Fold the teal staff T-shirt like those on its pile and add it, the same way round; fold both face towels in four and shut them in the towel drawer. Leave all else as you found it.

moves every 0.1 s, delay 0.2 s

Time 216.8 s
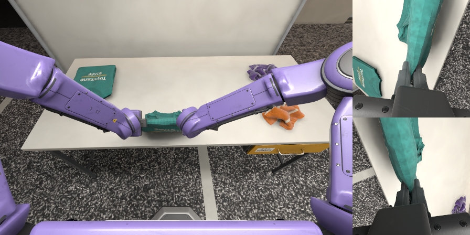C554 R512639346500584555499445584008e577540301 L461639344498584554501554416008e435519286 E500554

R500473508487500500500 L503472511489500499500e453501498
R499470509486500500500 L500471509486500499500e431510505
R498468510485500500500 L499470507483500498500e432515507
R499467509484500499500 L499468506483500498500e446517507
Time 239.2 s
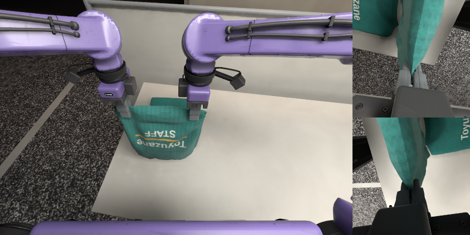C554 R513593317500600490505510599008e587524285 L463593320500600490495490401008e409513266 E500554

hold
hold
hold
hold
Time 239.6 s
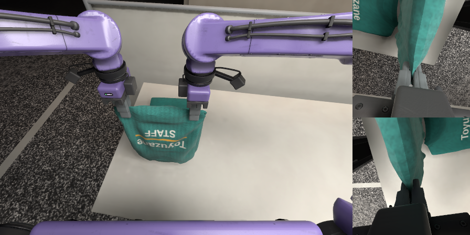C554 R514593318500600490505510599008e588524287 L464593320500600491495491401008e409513268 E500554

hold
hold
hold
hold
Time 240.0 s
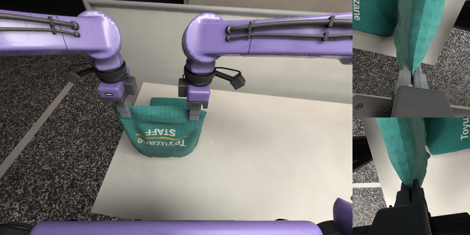C554 R513593318500600490505510599008e588524286 L464593320500600490495490401008e409513266 E500554

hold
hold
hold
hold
